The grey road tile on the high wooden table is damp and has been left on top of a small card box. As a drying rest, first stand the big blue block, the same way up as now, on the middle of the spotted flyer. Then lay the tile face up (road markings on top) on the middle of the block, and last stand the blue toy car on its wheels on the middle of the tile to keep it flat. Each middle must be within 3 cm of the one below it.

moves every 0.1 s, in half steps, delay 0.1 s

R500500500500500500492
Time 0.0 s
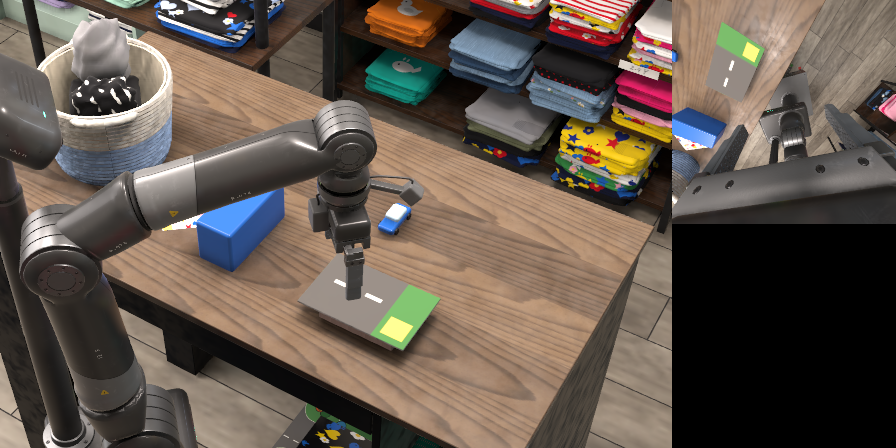C544 R502782523501600500523500403110e410762508

R499500507500498500500
R499502518500496500500
R494506537500492500500
R490510558500488500500
R485514580500484500500
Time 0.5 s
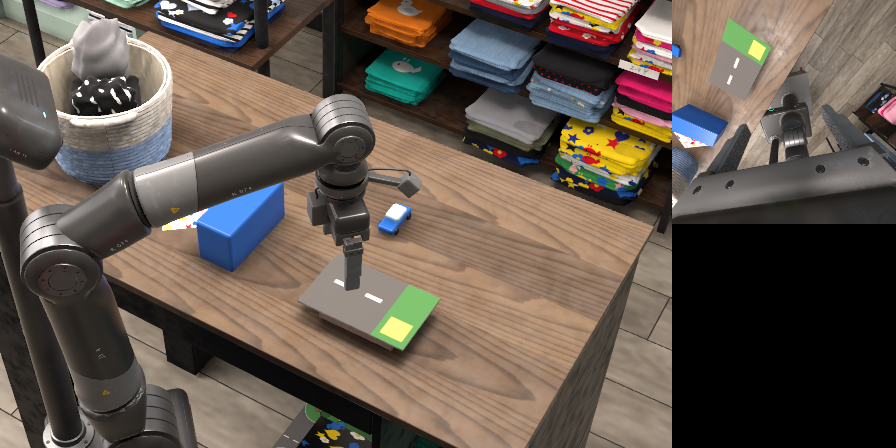C544 R501783529501600500528500404102e410762508

R483518596500480500500
R479522602500478500500
R476524603500478500500
R472526600500478500500
R469528597501478502500
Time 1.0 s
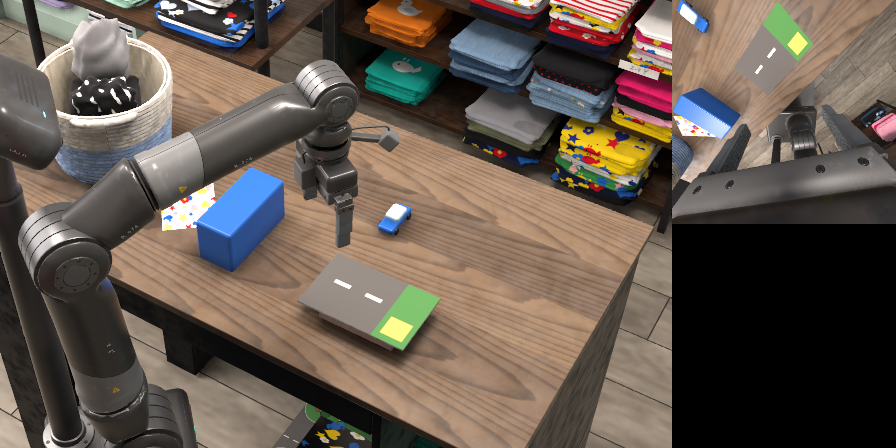C544 R495789555501600500545499411102e411761509

R464532595501478502500
R461536594502476499500
R456536592502476499500
R453538589501476502500
R451542585501476502500
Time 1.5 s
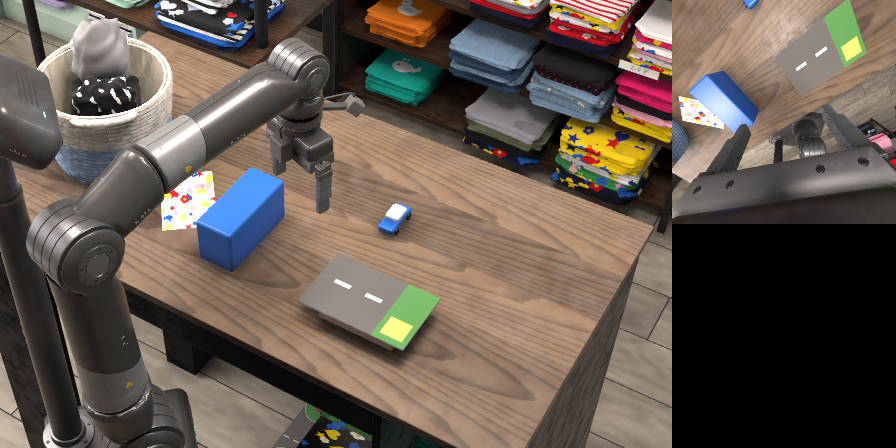C544 R484798580501600500564499423102e415761510

R447544581500476500500
R443546578502476499500
R440548575502478499500
R441550568501480502500
R445556560501480502500
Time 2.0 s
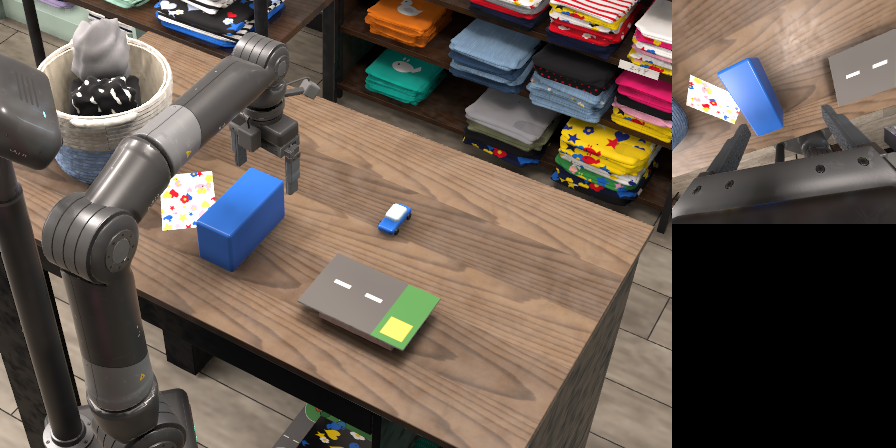C544 R469811601501600500579499438102e419761514

R456556544500484500500
R469550530500490500500
R485540515503494501500
R493528505
R498514501
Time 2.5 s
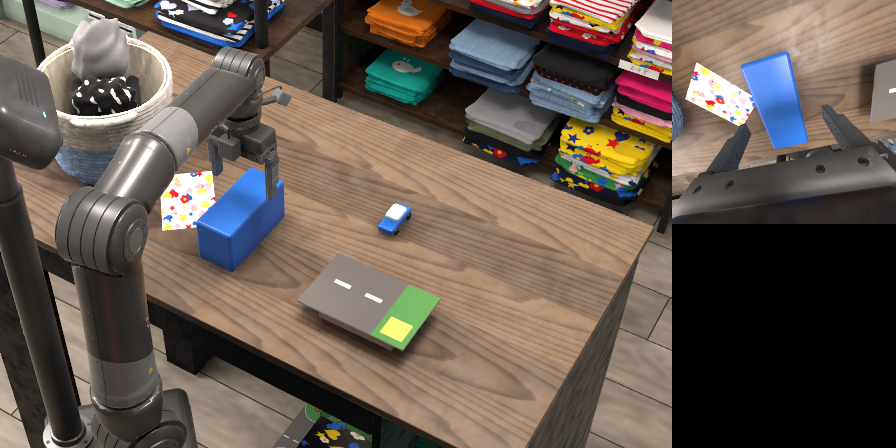C544 R460824610500600500585500447102e422761517

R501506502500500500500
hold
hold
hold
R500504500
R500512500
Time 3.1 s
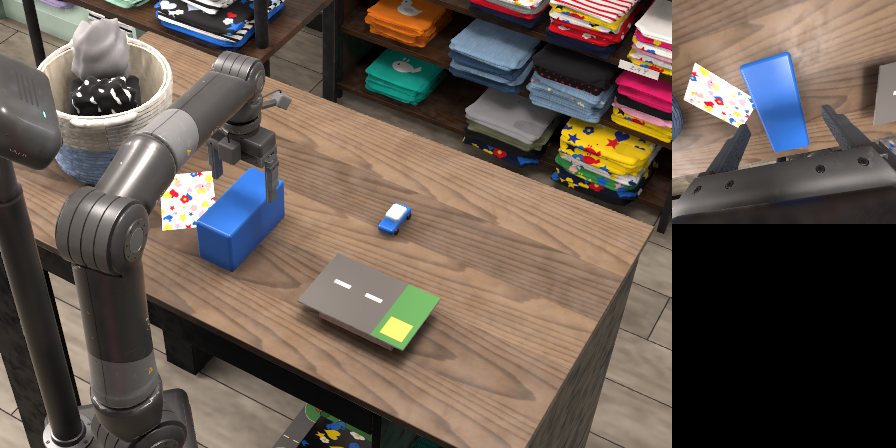C544 R460825610500600500585500447102e422761517

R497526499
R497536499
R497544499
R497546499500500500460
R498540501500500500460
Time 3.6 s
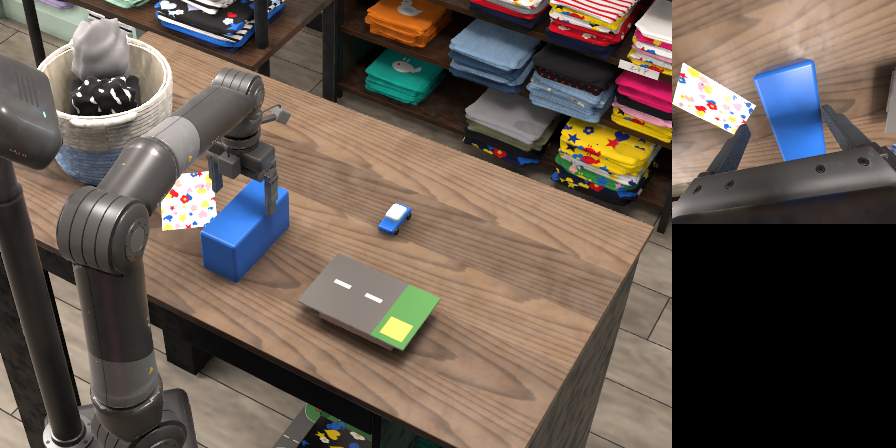C544 R459833610501600500585499447102e423761518

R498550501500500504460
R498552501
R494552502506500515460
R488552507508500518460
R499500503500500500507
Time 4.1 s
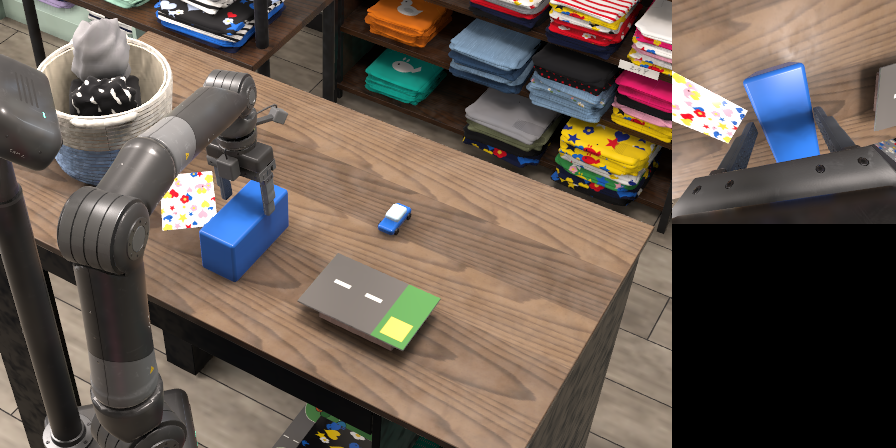C544 R461834609509600496584490447076e423761518

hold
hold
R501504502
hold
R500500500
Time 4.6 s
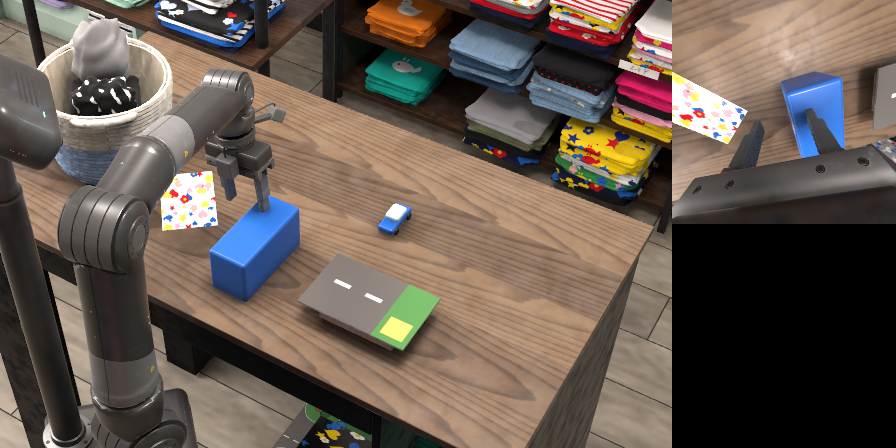C544 R461834609510599496584489447065e423761518

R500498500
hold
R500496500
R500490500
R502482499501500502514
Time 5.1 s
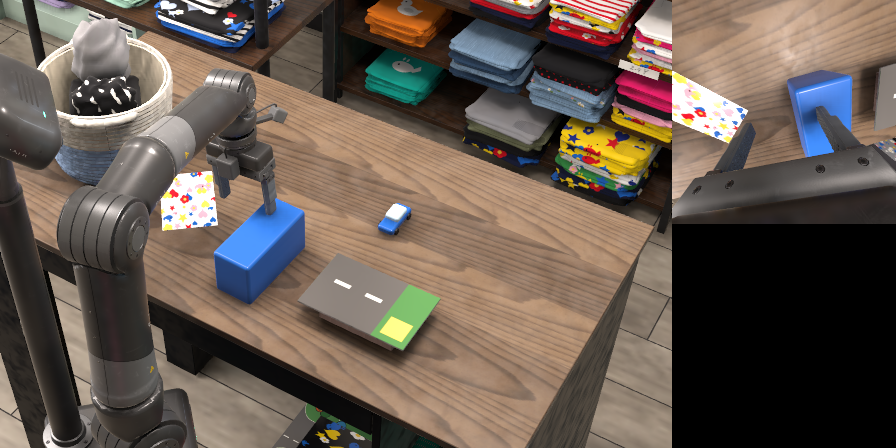C544 R461834609509600496584490447088e423761518

R504476490
R508472477502500504500
R513472458503498507500
R519478442504498509500
R522486439504498509500
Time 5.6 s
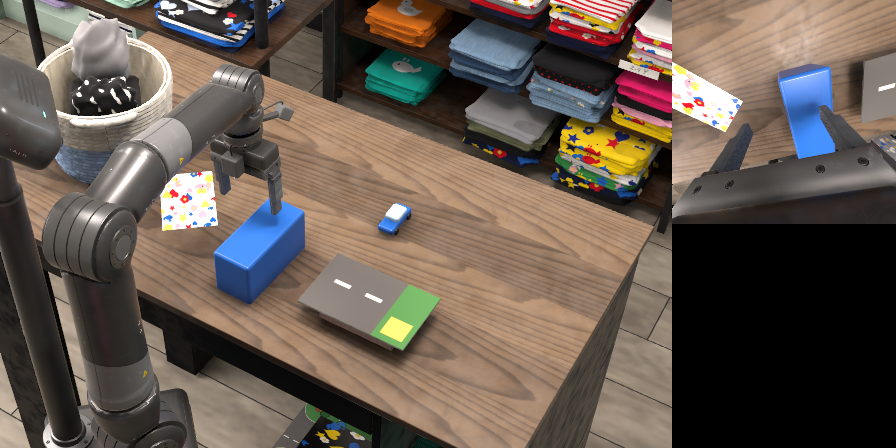C544 R464827602505600498585495447100e419761514

R520494444503498507500
R514496460502500506500
R507498475500500504500
hold
R503500497500500500500
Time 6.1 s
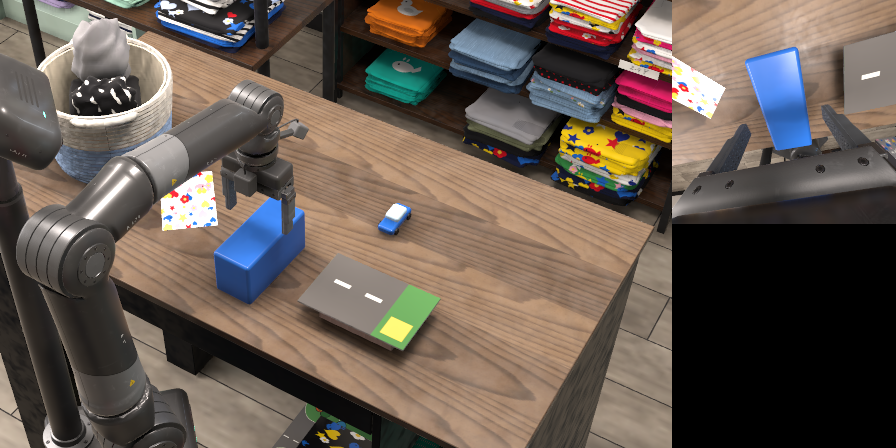C544 R467826591499600500586501448102e412761508

hold
hold
R501504502
R501512502500502500500
R502524499
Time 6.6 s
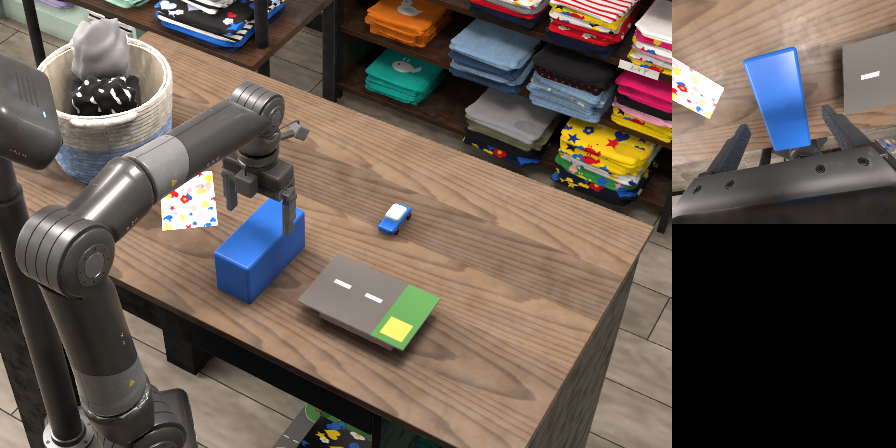C544 R468826591499600500585501448102e412761508

R504534498500504500500
R504542500500504500500
R503546501500504500460
R503540501500502500460
R500530500499502498460
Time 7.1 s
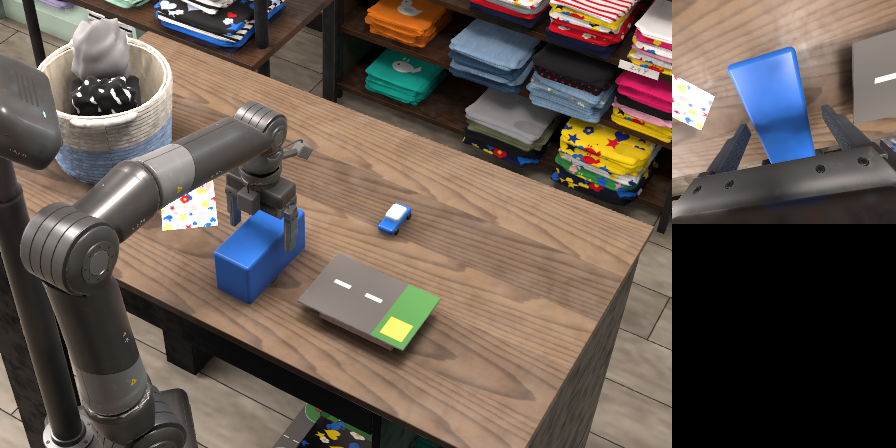C544 R468837591499600500584501445102e413761509

R500518500
R500510500500500500500
R500504500501500502460
R500502500500500500460
R501500502500500500460
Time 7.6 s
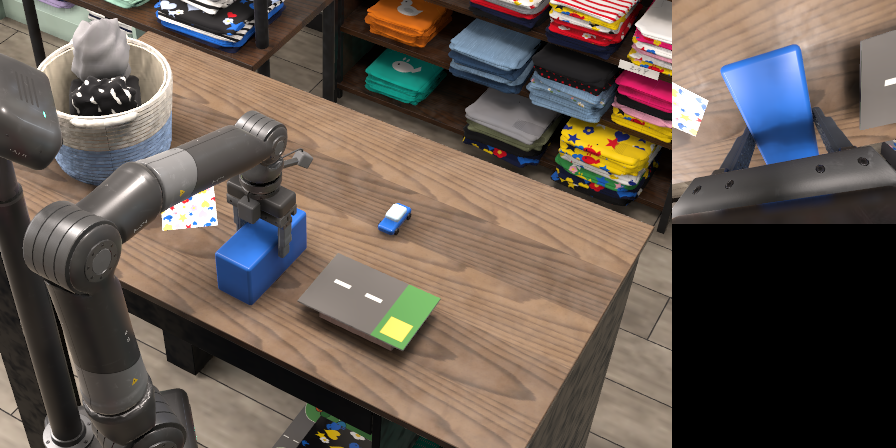C544 R468840591499600500583501445074e414761510

R501500502500500500490
R500500500500500500490
R500500500500500500490
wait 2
R500492500
R499484503
R493474509
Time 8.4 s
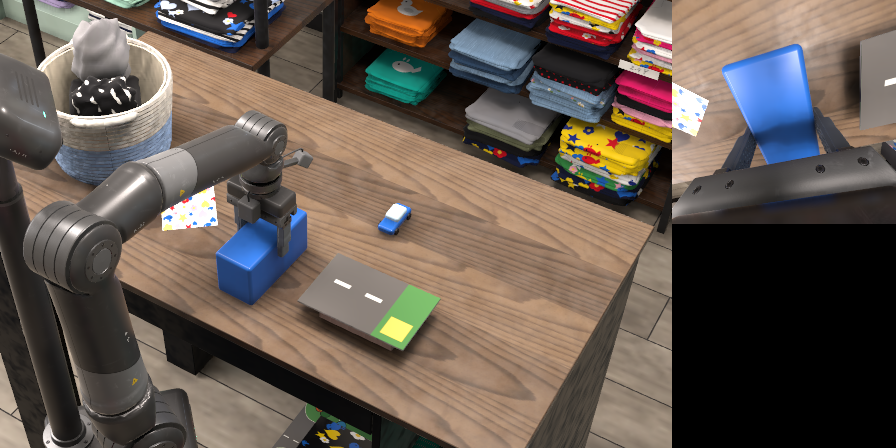C544 R468840591499600500583501445074e414761510

R482468520500502500500
R467470542500506500500
R454478560500510500500
R442488574500512500500
R432496582500512500500
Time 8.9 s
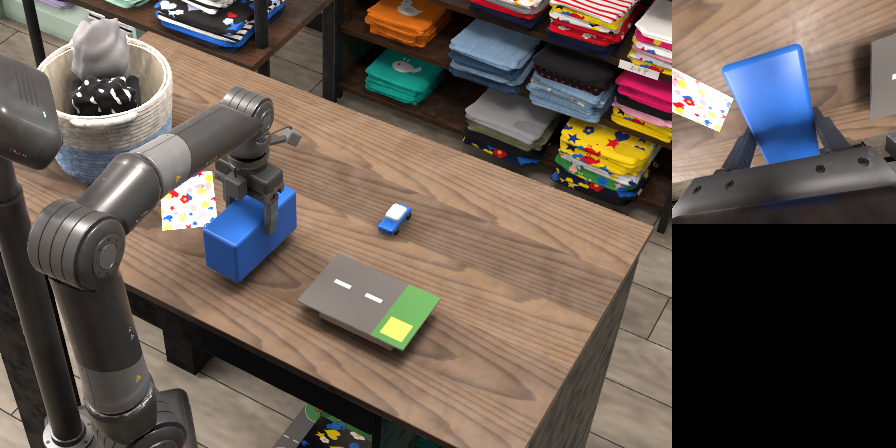C544 R462833599499600500581501441074e416761512

R428500588500512500500
R430500587500514500500
R432500587500514500500
R436504581500512500500
R449510565502508499500
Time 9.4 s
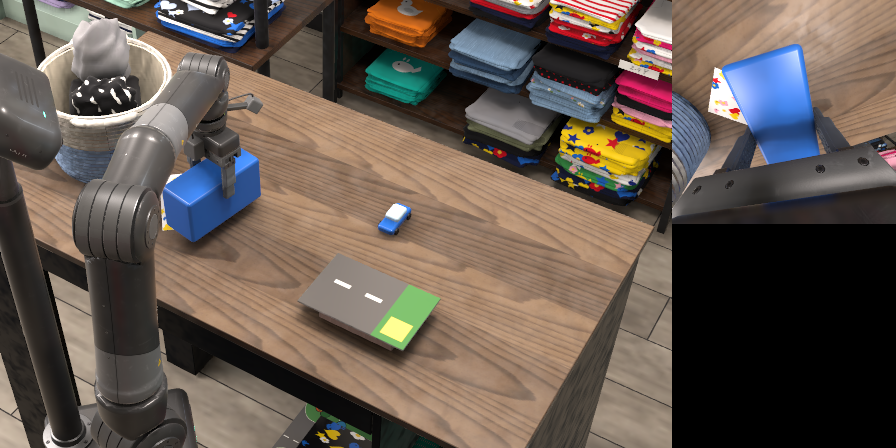C544 R443833622500600499573500431074e428762524

R463516546502506499500
R478516526
R491512510
R499506503
hold
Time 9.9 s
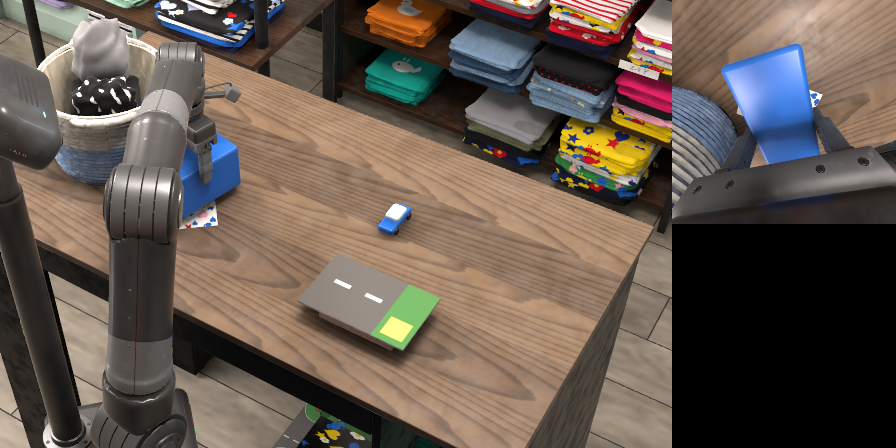C544 R434836633500600500569500428074e434764533

hold
hold
R497506499
R494514500
R492516501
R494514500500500500520
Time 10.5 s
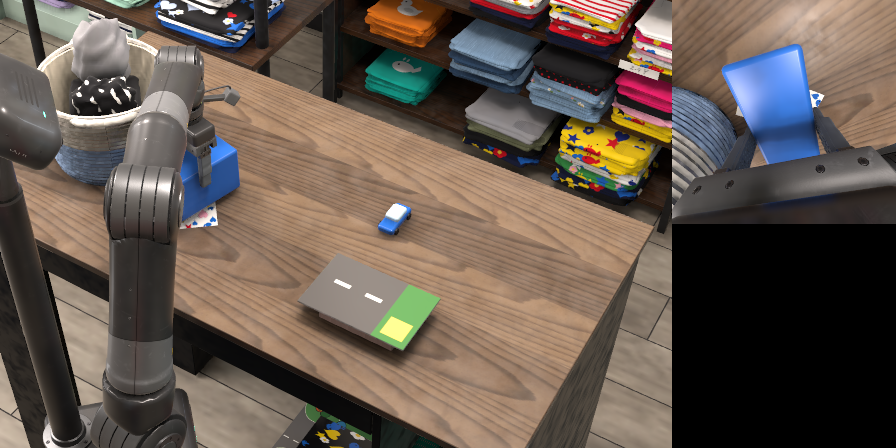C544 R433838633500600500569500428074e434764534

R498508501
hold
hold
R500502500
hold
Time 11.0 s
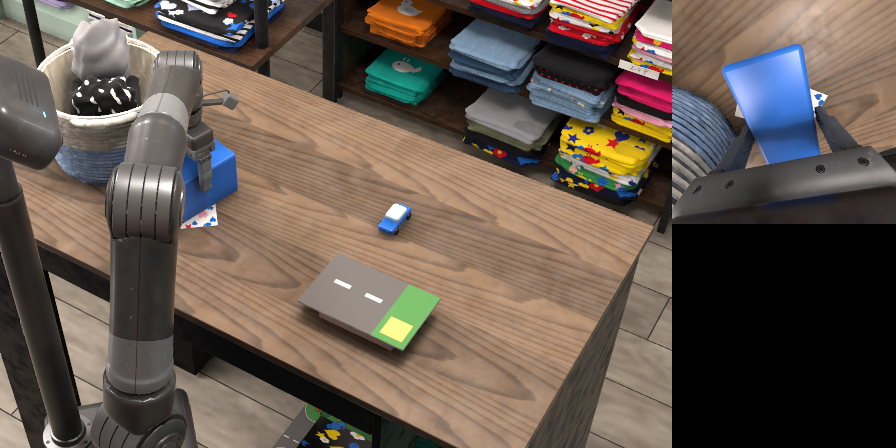C544 R432840633500600500569500428089e434764534

hold
hold
R500488500500500500508
R502476499
R506460498501500502500
R515448494502500504500
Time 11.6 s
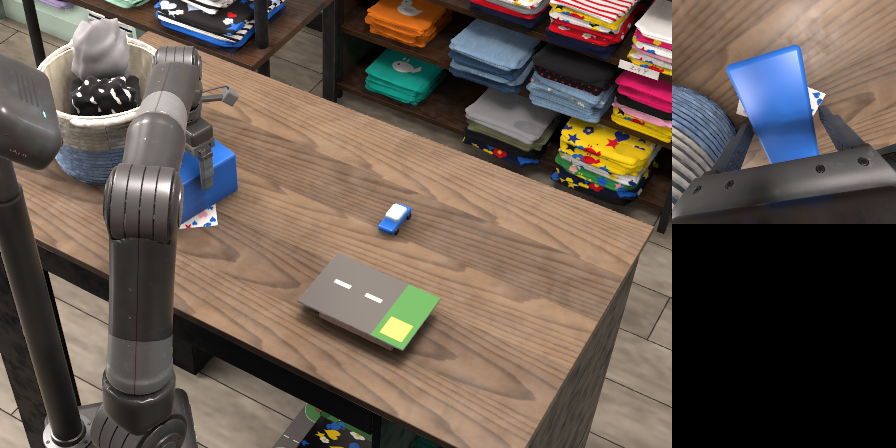C544 R433837633500600500569500428094e434764534

R532448484505498507500
R555458475508498510500
R574474465512498514500
R588490457514496518500
R593496453515496520500
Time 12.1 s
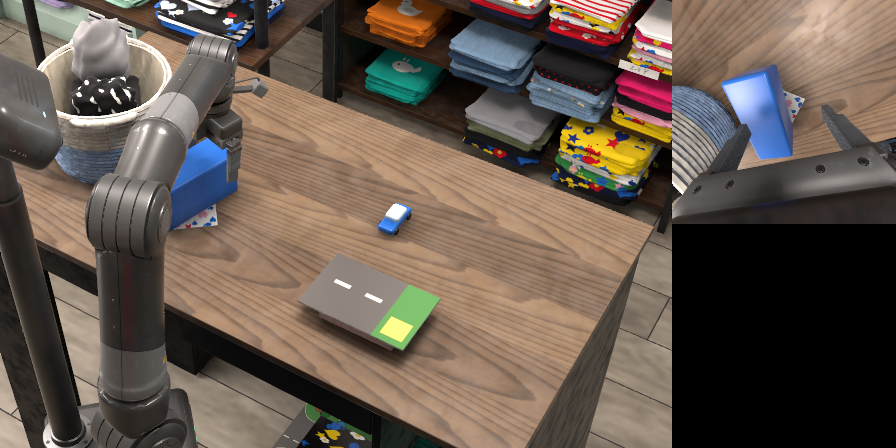C544 R446827626490599508570512430102e430762526

R592498451515496520460
R591500447516496517460
R592502445516496517460
R590500445515494520500
R589502443515494520500
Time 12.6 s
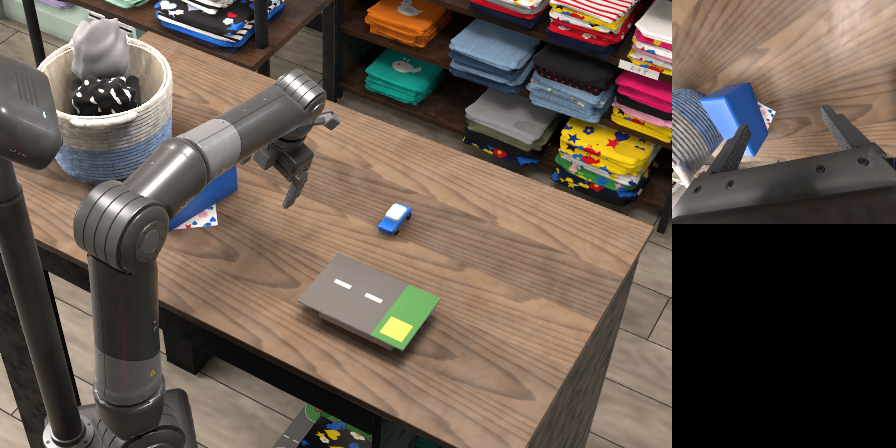C544 R471826613473594521569535436096e428761520

R588504442514496518460
R585504439514496518460
R584506437515496520460
R583506435517496519500
R583506433517496519500
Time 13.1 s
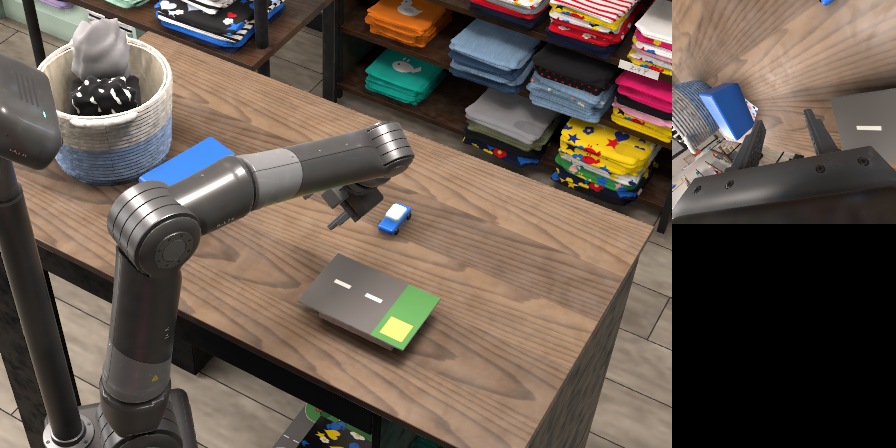C544 R495827596455583532563555446051e439762520

R580508432515496520500
R579510430515494520500
R577510429517494519500
R575510425515496520500
R574512424515496520500
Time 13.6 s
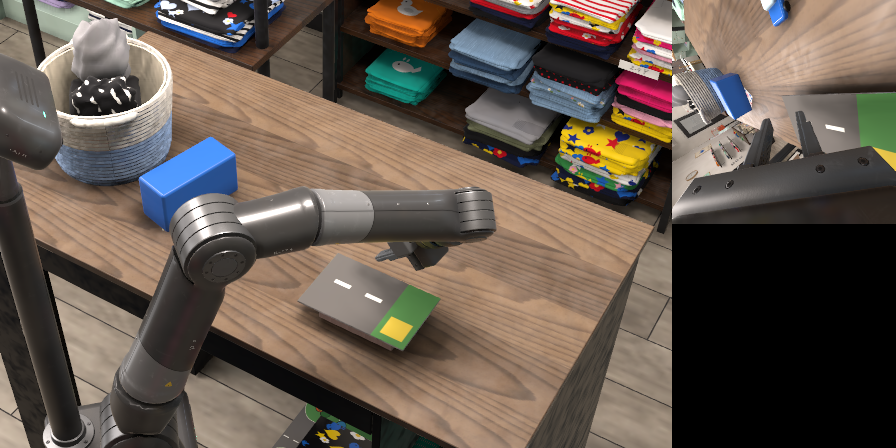C544 R517829577439568541554573458034e459767519

R573514424515496520500
R568514424514496518500
R557512433512496514500
R547510446512496512500e562540457
R541510453510496513500e561546418
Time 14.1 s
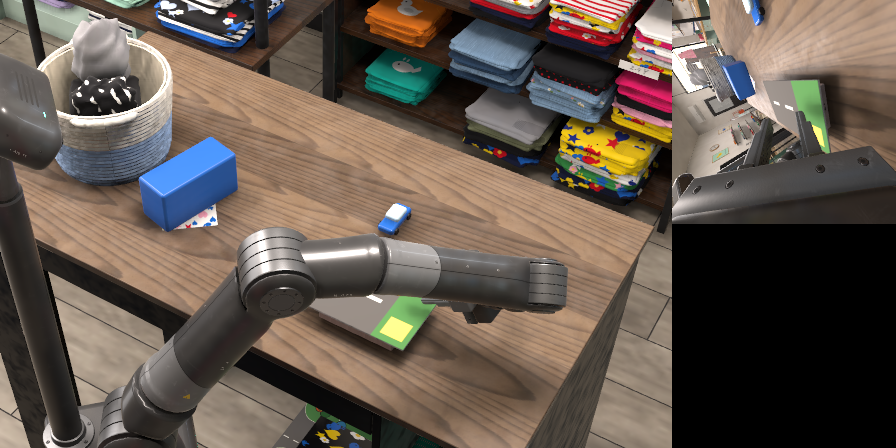C544 R535833558428552546542586470034e480777514

R543516447510498513500e567562385
R542522444510498513500e568582366
R532526452509498511500e554578389
R517526469508498508500e531552439
R502524490506498504500
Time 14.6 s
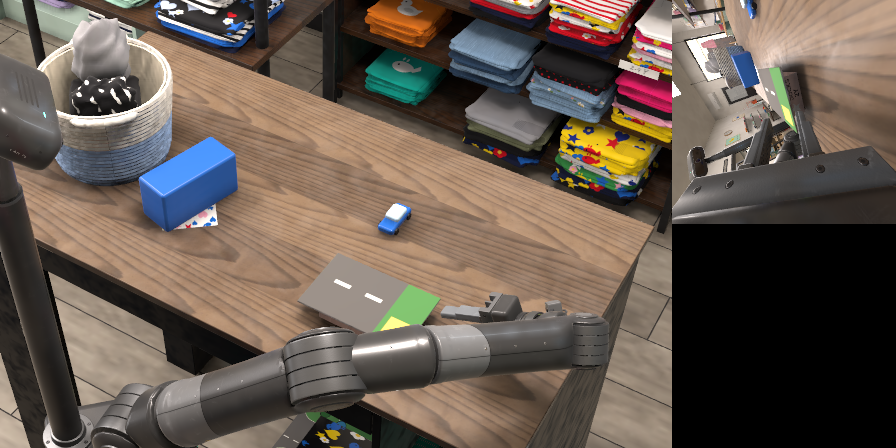C544 R545838545422539548533592479034e497795486

R496520500
R494514502
R497506503
hold
hold
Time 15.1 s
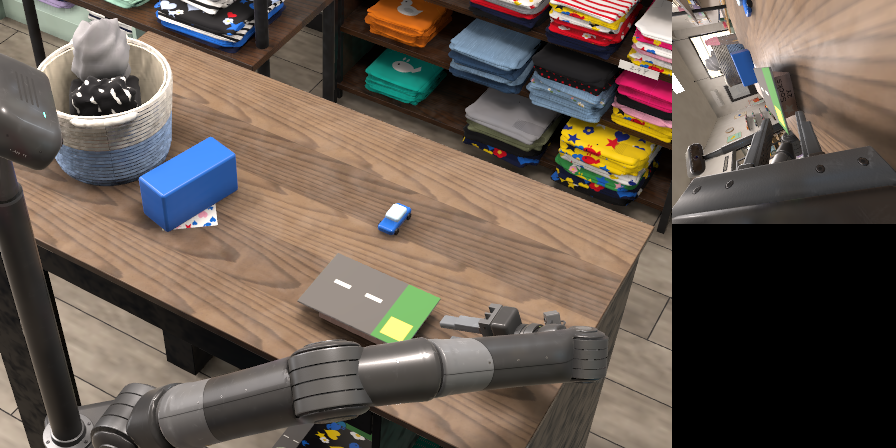C544 R544842545421537549532593481034e498798483

hold
R497502503
R490506506
R482510514
R475514519
R468516522498498501500
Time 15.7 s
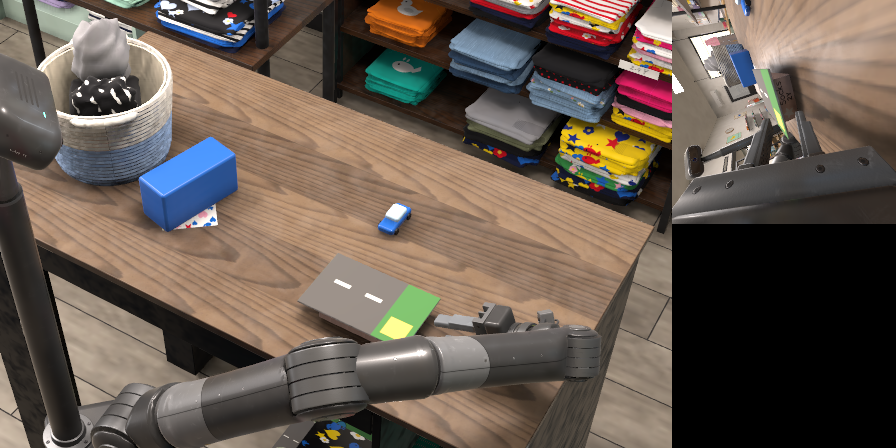C544 R542844547421537549532593481034e497797484

R464516523
R467512525
R470506521
R475502517
R478498514
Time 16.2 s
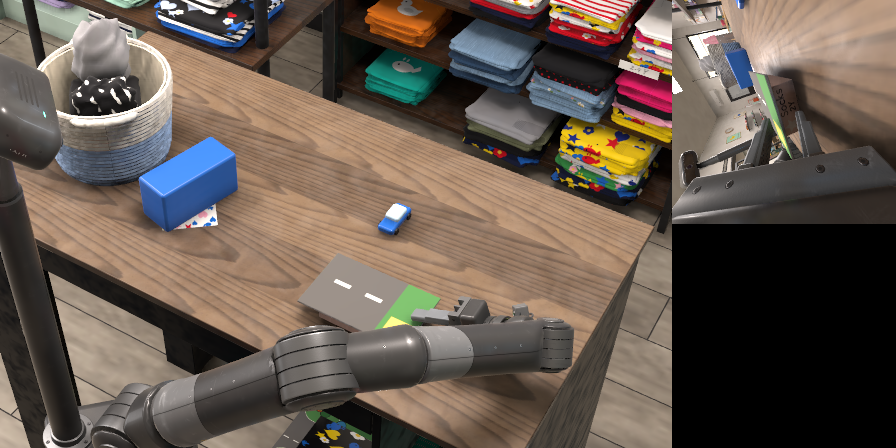C544 R533847553420537548532593480034e494792485

R485492511503500503500
R490488506506500508500
R496482502508500514500
R500476500511500515466
R502476499511500515500
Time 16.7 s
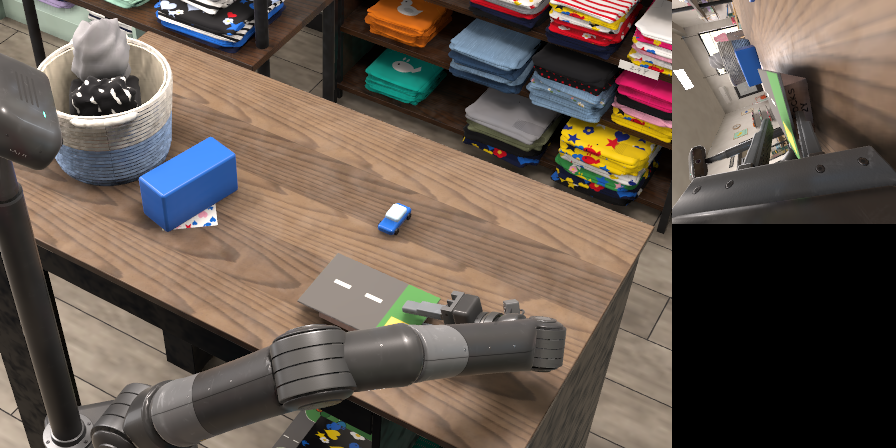C544 R530844554418529549525596485034e493791484

R502478499509500516500
R502484499507500512500
R500490500505500507500
R500494500502500504500
hold
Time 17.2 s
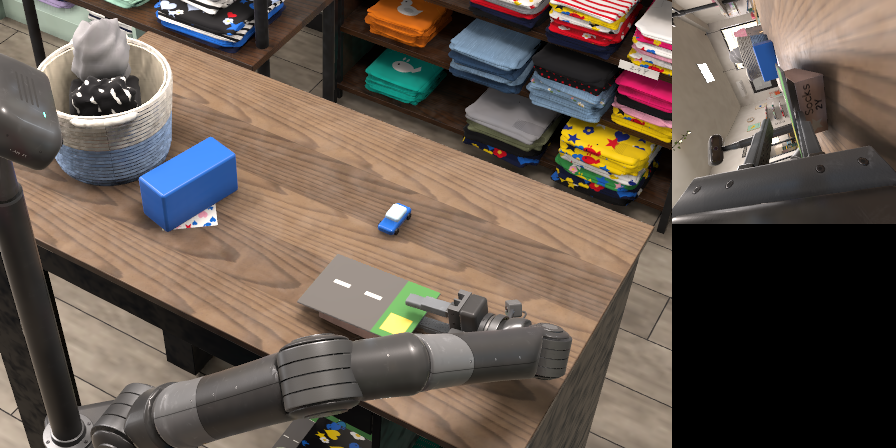C544 R530839554416518551515598491034e495794483

hold
hold
hold
hold
hold
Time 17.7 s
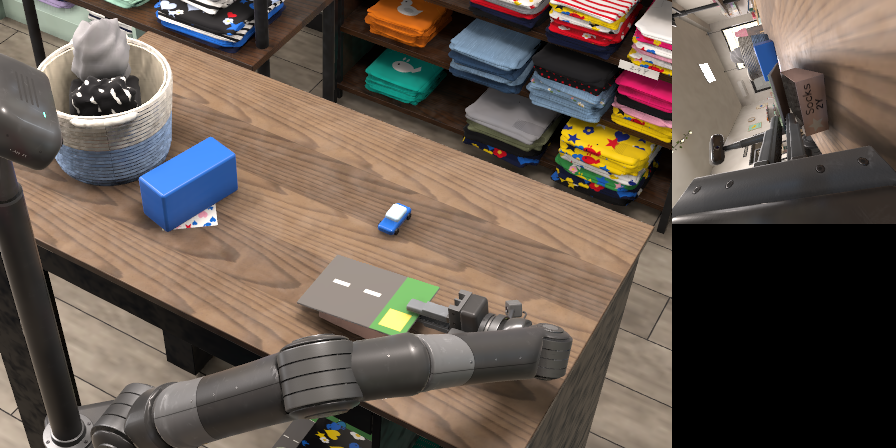C544 R530839554416517551515599491005e495794483

hold
hold
R500492500501500502500e501506491
R499484503504500505500e502508484
R489474509505502507500e497506477
R476466521506502508500e490504472
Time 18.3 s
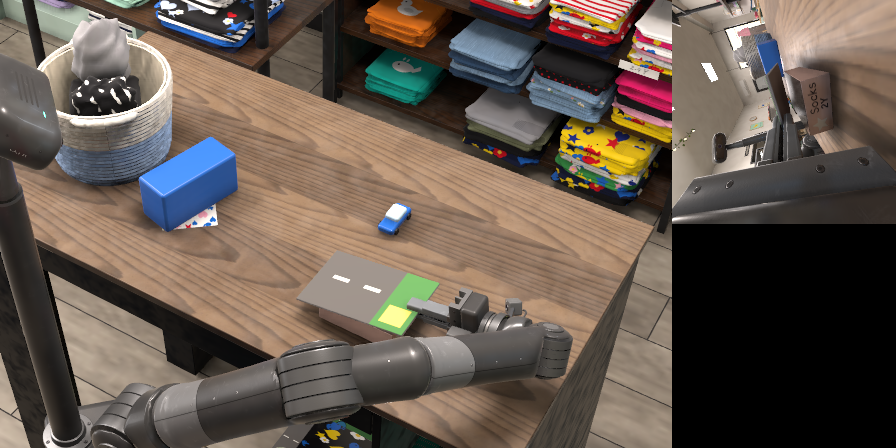C544 R530837555415515551512599492003e495795481

R457460533506504508500e479492476
R441462546505506507500e466472490
R428466556503506503500
R422472563501508502500
R419478566501508502500
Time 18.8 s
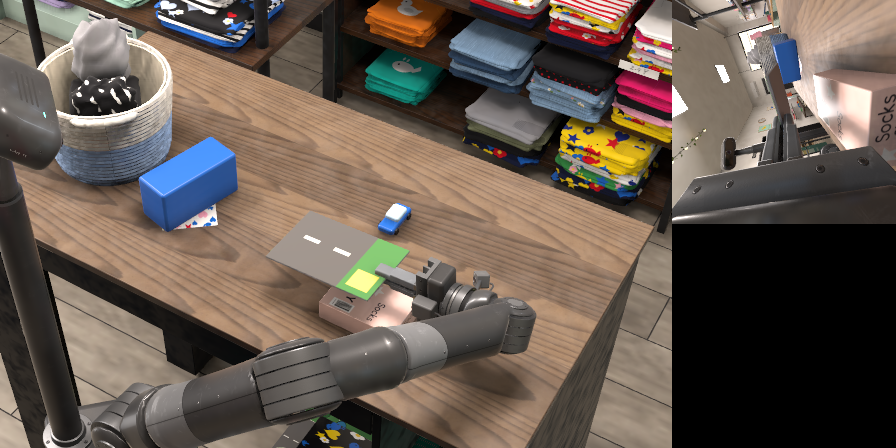C544 R515827566417508555507600496003e488790478

R418480564501508502500
R418482564501508502500
R418484564500508500500
R417486567500508500500
R417486567503508501500
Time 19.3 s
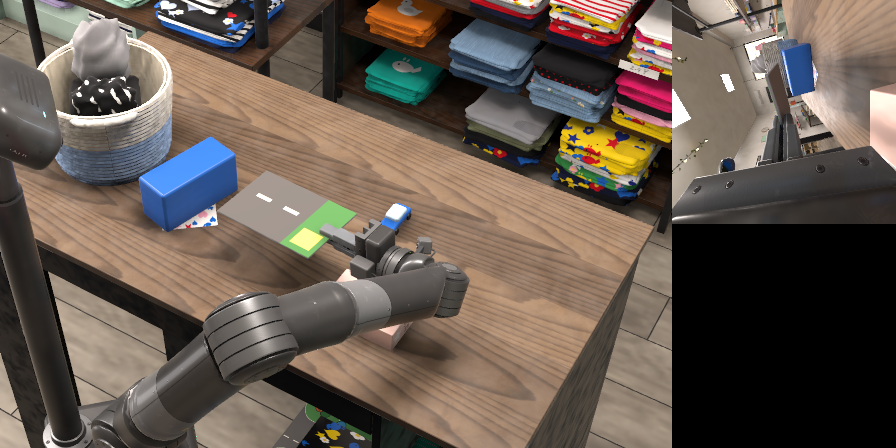C544 R492823583421507561506600495003e473777485

R417490565503508501500
R417492565501508502500
R417496567501508502500
R417498567500508500500e440474542
R417500565500508500500
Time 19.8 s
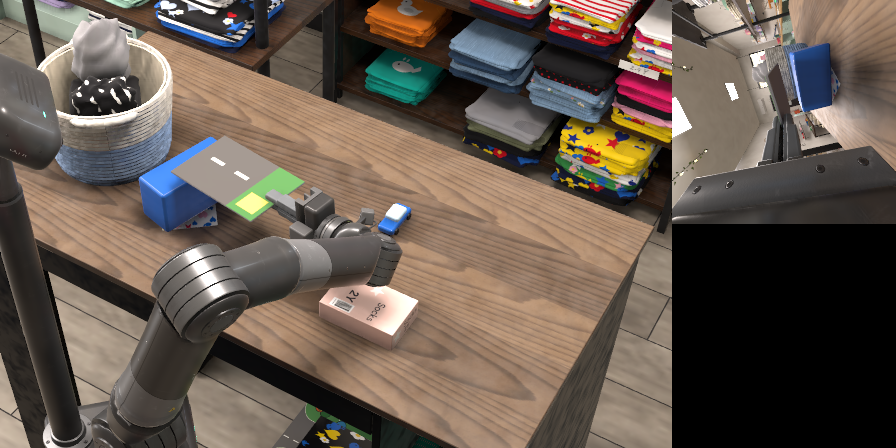C544 R469821601426506567504600496003e456767496

R418502564501508502500
R429508558503508501500
R441516546
R461520531501504502500
R477522518
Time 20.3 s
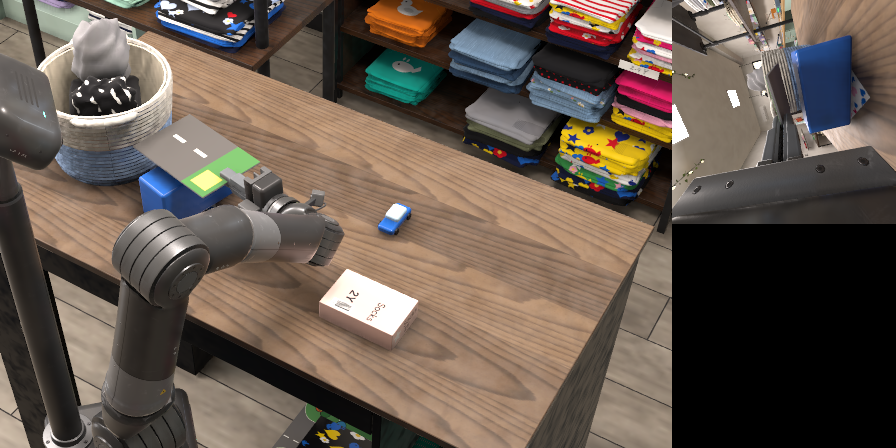C544 R450824616430505572504600496003e443763507

R490520508500502500500
R497514503
hold
hold
hold
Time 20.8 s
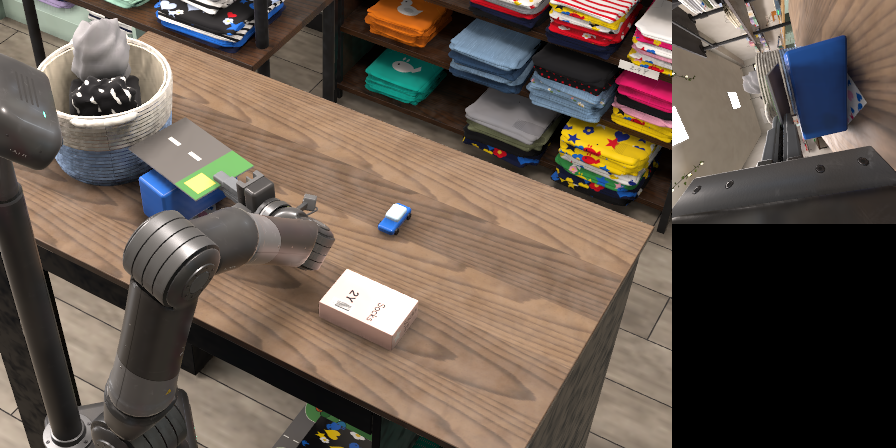C544 R448827618431505573503600496003e446763507

hold
R500508500
R500516500
R500516500
R500514500500500500527
hold
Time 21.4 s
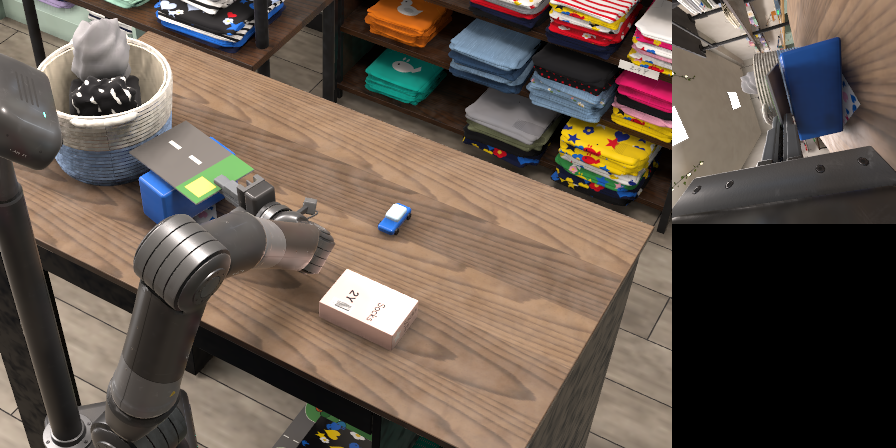C544 R448830618431505572503600496003e450764506

R500504500
hold
hold
hold
hold
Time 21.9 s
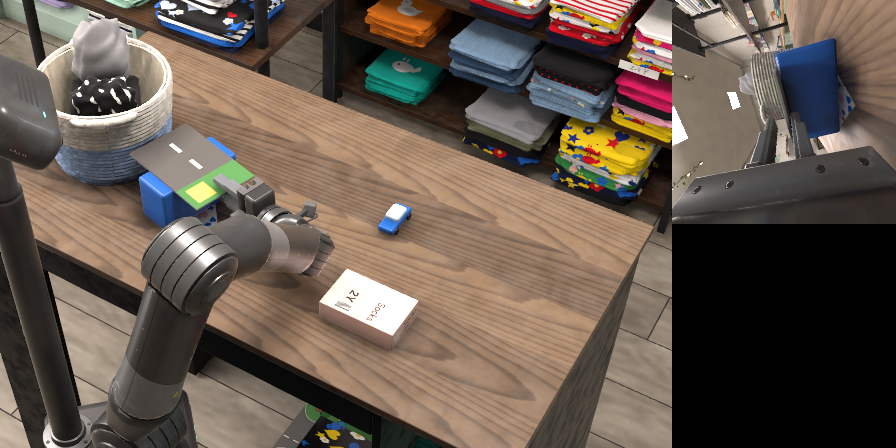C544 R448831618431505573503600496026e452765506

hold
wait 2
R505500496500500500506
R512500488
R521498478
R531498470499500498500
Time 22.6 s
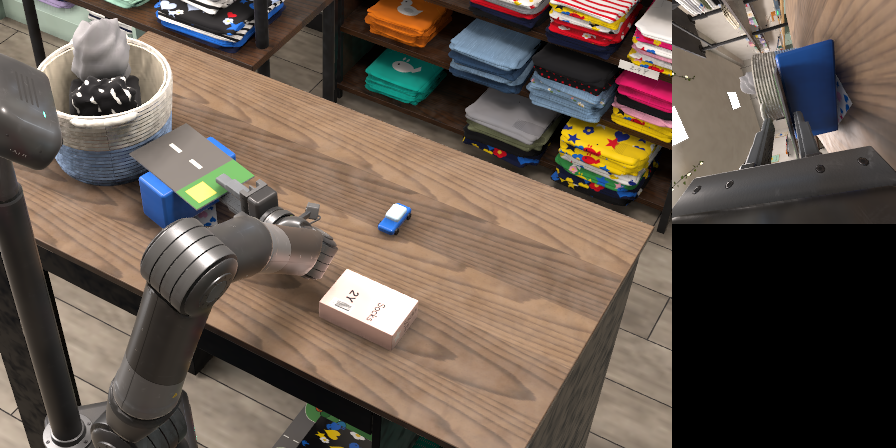C544 R450831616431505573503600496031e452765505

R542500470495498493500
R548500476489498489500
R551498487485496485500
R552496500482496477500
R555496507478494474500
